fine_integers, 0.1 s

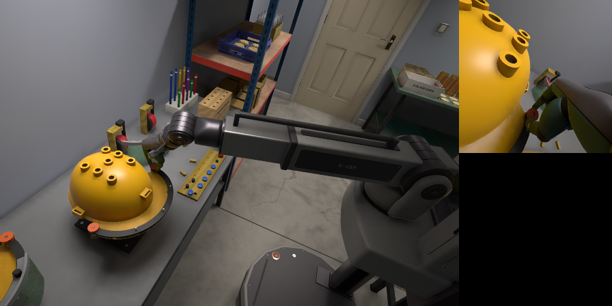R 746 180 185, -3 0 -100, 95 -30 -3, 4, tips 15 31 122, 15 65 123, 7 33 70, -8 29 64, -17 31 57. Base. Camera 395 671 782, 18 -74 -65, -91 -38 18
74632,18012,18520,-25177,-18508,416,354,1467,3051,12152,1527,6542,12264,694,3268,7048,-765,2889,6421,-1710,3101,5673,0,0,0

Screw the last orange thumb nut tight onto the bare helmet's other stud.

74571,17964,18564,-25121,-18468,406,506,1473,2977,12141,1533,6604,12260,692,3268,7035,-759,2884,6343,-1639,3097,5670,2,0,-1
